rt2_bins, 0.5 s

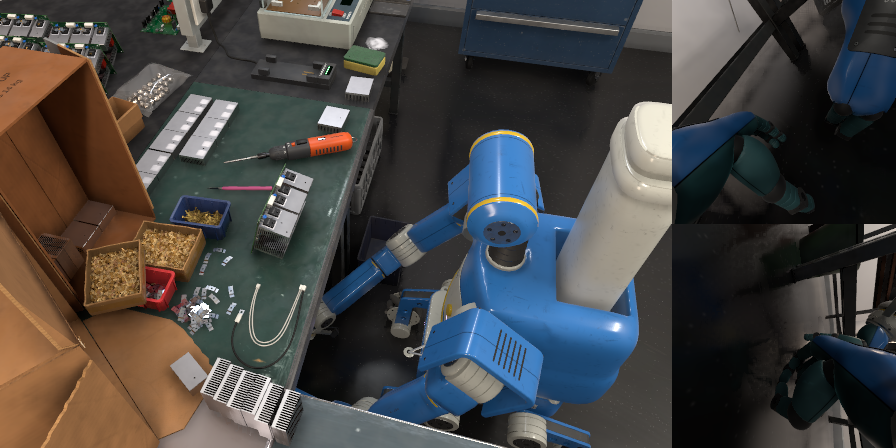R 587 39 30, 54 -9 -84, 17 99 0, 0, tips 18 37 106, 20 53 108, 7 45 64. L 641 133 55, 0 0 -100, -77 64 0, 85, tips 15 3 124, 21 -97 126, 4 -97 126. Base. Camera 208 716 1580, 17 -62 -77, -97 -24 -2

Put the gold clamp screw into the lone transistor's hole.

0 123 128 141 128 128 128 254 128 128 128 128 128 128 128 128 128 128 128 128 128 128 128 29 128 128 128 128 128 128 128 128 128 128 128 128
